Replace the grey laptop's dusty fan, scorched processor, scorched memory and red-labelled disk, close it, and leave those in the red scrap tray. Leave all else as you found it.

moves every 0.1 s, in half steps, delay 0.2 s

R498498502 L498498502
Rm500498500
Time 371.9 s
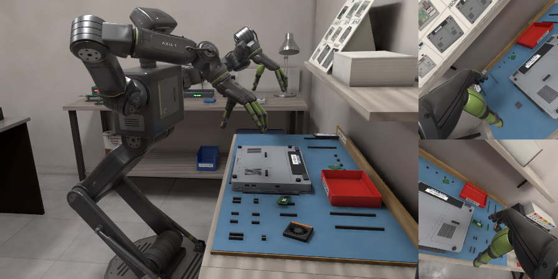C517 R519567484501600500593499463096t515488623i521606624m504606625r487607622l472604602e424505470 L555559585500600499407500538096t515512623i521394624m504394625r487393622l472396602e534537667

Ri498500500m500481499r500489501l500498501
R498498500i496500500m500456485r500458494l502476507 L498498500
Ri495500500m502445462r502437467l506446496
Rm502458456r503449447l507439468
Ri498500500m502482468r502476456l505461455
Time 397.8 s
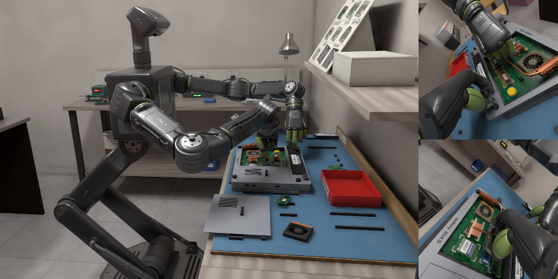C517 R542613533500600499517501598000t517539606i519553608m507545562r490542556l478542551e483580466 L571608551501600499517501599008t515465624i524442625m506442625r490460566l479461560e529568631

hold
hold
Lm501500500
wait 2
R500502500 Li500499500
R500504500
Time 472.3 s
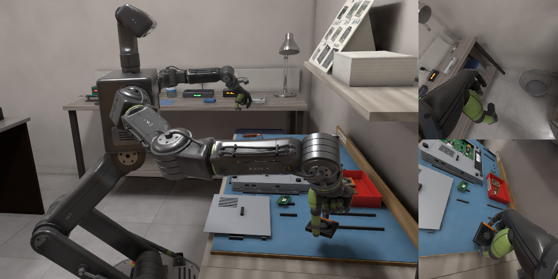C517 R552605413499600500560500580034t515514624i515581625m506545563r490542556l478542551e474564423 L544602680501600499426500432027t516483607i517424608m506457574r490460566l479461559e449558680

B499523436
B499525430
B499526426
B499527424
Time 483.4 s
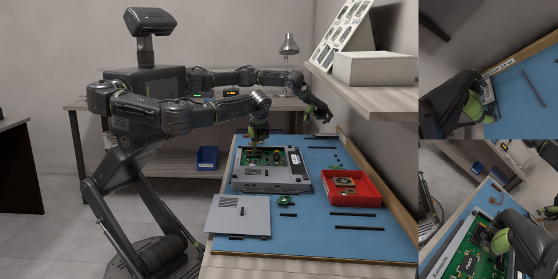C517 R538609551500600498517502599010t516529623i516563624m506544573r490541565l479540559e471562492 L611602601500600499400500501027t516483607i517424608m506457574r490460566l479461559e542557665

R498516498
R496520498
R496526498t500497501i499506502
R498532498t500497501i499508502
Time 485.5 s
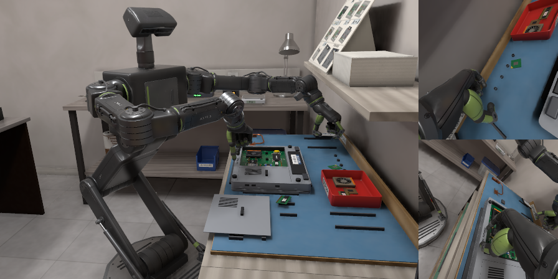C517 R514605524501600499541500591019t515523624i515571626m506544574r490541566l478539559e441560465 L606604552499600499432500574026t516481607i517425608m506457574r490460566l479461559e553563637

R428496417502522500500e393498466 L487502405500548500500
R427496415502522502500 L487506411500546500500
R428498417500520502500 L491524428500538498500
R430496419500520500500 L492540448498526498500
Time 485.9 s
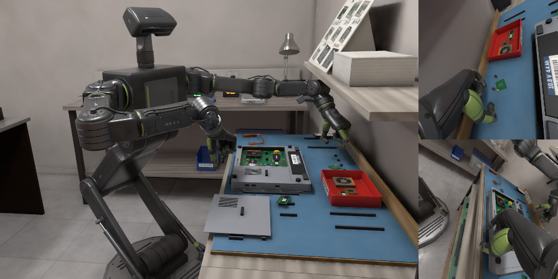C517 R499605505501600500556499583019t515524624i515571626m506544574r490541566l478539559e417559457 L604605531499600500463500593026t516481607i517425608m506457574r490460566l479461559e555565617

R430496419500522500500 L494546474498514498500
R430496419500522500500 L498540494
R430496419500522502500e411490513 L500522502500500500500
R430498419500522502500e415484516 L500506502
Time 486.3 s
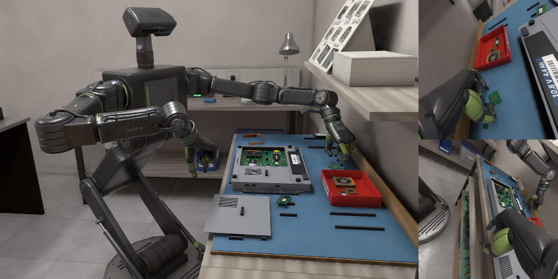C517 R485604489501600500567499574019t515524624i515571626m506544574r490541566l478539559e400560457 L603614524500600499475501597026t516481607i517425608m506457574r490460566l479461559e554568609

R430498417500522500500 Le502496498
R430498417500522500500
R432494419500520500500
R434496423500520502500
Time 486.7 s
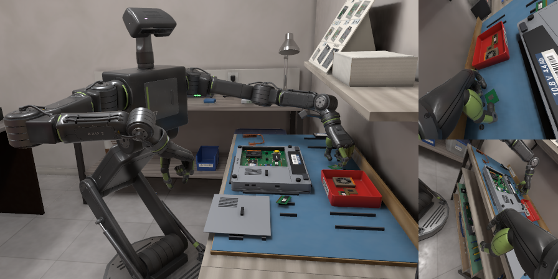C517 R469604470501600500579499562019t515524624i515571626m506544574r490541566l478539559e379557461 L603616524500600499475501597026t516481607i517425608m506457574r490460566l479461559e554569608

R449496440500516502500
R465498460500510500500
R483498481500506500500
hold
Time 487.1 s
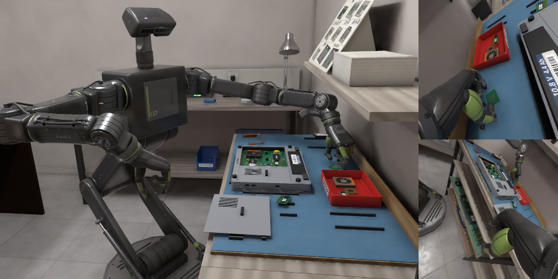C517 R455604454501600501587499550019t515524624i515571626m506544574r490541566l478539559e366556466 L603616524500600499475501597026t516481607i517425608m506457574r490460566l479461559e554569608

R500498502
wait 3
R502496504
hold
R502498504
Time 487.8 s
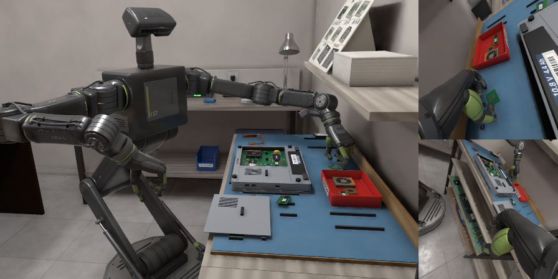C517 R455604454501600501587499549019t515524624i515571626m506544574r490541566l478539559e366555467 L603616524500600499475501597026t516481607i517425608m506457574r490460566l479461559e554569608

R500498504
hold
hold
L498508506498500500500
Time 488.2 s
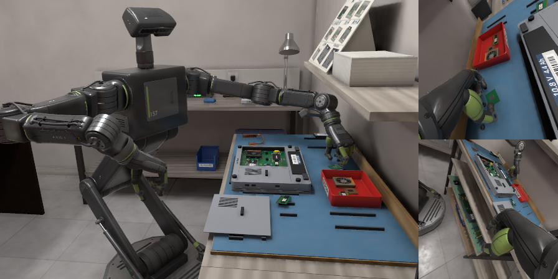C517 R455604454501600501587499549019t515524624i515571626m506544574r490541566l478539559e366556466 L603616524500600499475501597026t516481607i517425608m506457574r490460566l479461559e554569608

L499518510
L501522512496500500500
L501520510
L498514506498500500500
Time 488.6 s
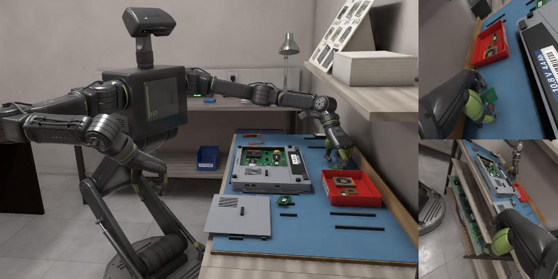C517 R455604454501600501587499549019t515524624i515571626m506544574r490541566l478539559e366555466 L603618525500600498475502597026t516481607i517425608m506457574r490460566l479461559e554570609

hold
hold
Lt501495500i501505500
hold
Li500505500
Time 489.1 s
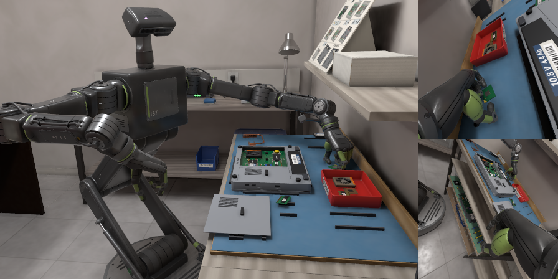C517 R455604454501600501587499549019t515524624i515571626m506544574r490541566l478539559e366555466 L603621526500600497475503597026t516481606i517425608m506457574r490460566l479461559e553572611

Li500505500
Li500505500
Lt500503500i501505500
Lt500499499i500502499
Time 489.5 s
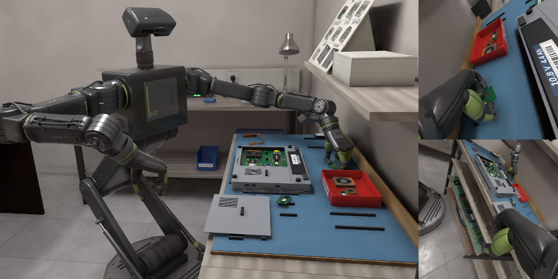C517 R455604454501600501587499549019t515524624i515571626m506544574r490541566l478539559e366556466 L603621526499600497475503597019t517478606i517432608m506457574r490460566l479461559e553572611

Lt500492498i501506497m500500498r500500498l500500498
Lt501486496i502510495m500500497r500500497
Lt501486496i502512494m500500497l501500497
Lt501486495i502514494m500500497r500500497
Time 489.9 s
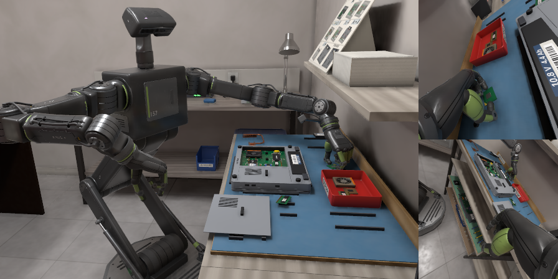C517 R455604454501600501587499549019t515524624i515571626m506544574r490541566l478539559e366556466 L603621526499600497475503597018t517478606i517432608m506457573r490460565l479461558e553572611

Lm500500497r500500497l501499498
Lm500500497l500500498
Lm500500497r500500497l500500498
hold
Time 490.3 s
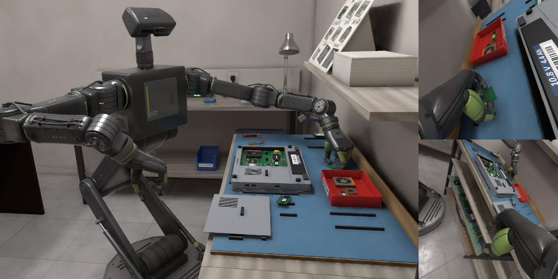C517 R455604454501600501587499549019t515524624i515571626m506544574r490541566l478539559e366556466 L603621526499600497475503597018t517477607i517432608m506456570r490460562l479460556e553572611

L500492500m500500497r500499497l500499498
L500476500
L500452502m500500497r500499498l500499498
L498432502500498500500
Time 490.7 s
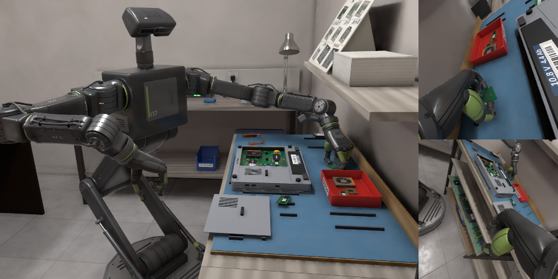C517 R455604454501600501587499549019t515524624i515571626m506544574r490541566l478539559e366556466 L603620526499600497475503597018t517477607i517432608m506456566r490460559l479460554e553572610

L482434505500490502500
L460452507500480504500m500499499r500499499l500499499
L437472511502470506500
L415486512506460506500
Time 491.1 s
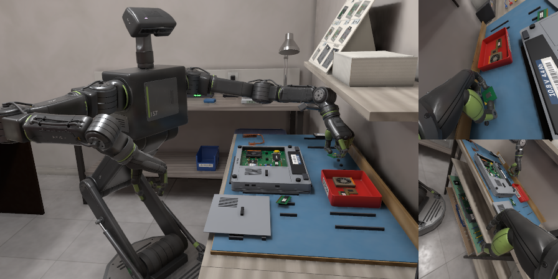C517 R455604454501600501587499549019t515524624i515571626m506544574r490541566l478539559e366555467 L602608526499600497472503596018t517477607i517432608m506456563r490459557l478459552e555567613

L403492513507454508500m500499500r499499499e501486538
L397492514507452508500e501482520
L395492514507450510500
L395492512509450509500
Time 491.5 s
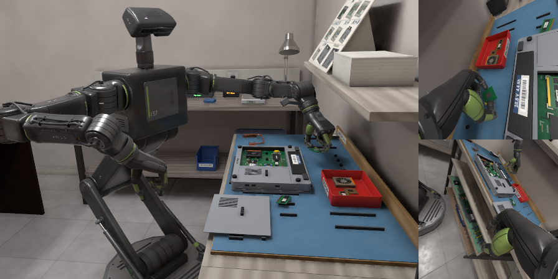C517 R455603454501600501587499549019t515524624i515571626m506544574r490541566l478539559e366555466 L584605528495600500447498585018t517477607i517432608m506455563r490458556l478458551e555564623

L397494512511452507500
L395492512511452507500
L397492514511452507500
L397492512513452507500e499490434
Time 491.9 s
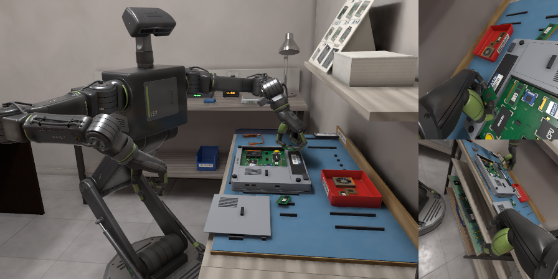C517 R455604454501600501587499549019t515524624i515571626m506544574r490541566l478539559e366555466 L561604532489599503420489559019t517477607i517432608m506455563r490458556l478458551e555562622

L407502511512458505500e497476432
L423520510510466505500e493472438
L446534508508476505500e495478458
L474540504e496488478
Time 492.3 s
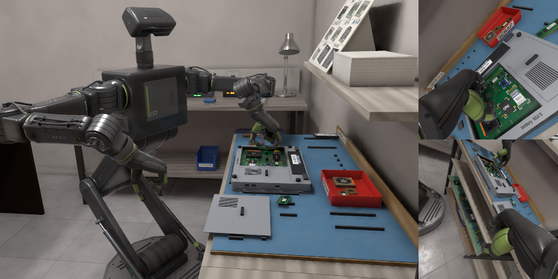C517 R455604454501600501587499549019t515524624i515571626m506544574r490541566l478539559e366555466 L540603535484599506405483527019t517477607i517432608m506455563r490458556l478458551e555560609

L492532503e500490494
L498518504500500500500
hold
L500496500500500500500
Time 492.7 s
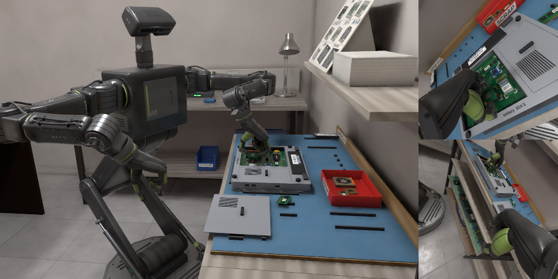C517 R455604454501600501587499549019t515524624i515571626m506544574r490541566l478539559e366555466 L532611536481598508403480516019t517477607i517432608m506455563r490458556l478458551e554557604

hold
L500498502
hold
hold
